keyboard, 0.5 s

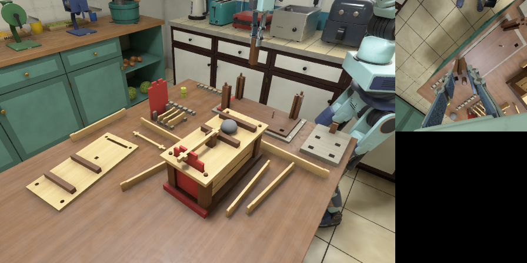R 259 324 1107, 0 100 -1, 41 -1 -91, 29. Base. Camera 625, 0 60 80, 100 0 0

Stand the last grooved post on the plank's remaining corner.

> x29 B -25 19 13.7
